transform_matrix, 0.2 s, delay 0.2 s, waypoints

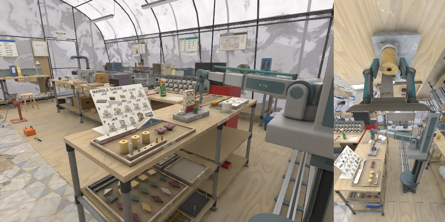R 752 -161 969, 1 21 -98, -100 8 0, 52. Base. Camera -16 1086 1294, 64 -72 -27, -75 -66 0
matrix: -0.074 -0.997 0.015 0.752 -0.976 0.076 0.205 -0.161 -0.206 0.001 -0.979 0.969; gripper: 0.052
base: 0.000 0.000 0.000

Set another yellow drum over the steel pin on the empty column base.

matrix: -0.074 -0.997 0.015 0.751 -0.976 0.076 0.205 -0.159 -0.206 0.001 -0.979 1.024
base: 0.000 -0.001 0.000
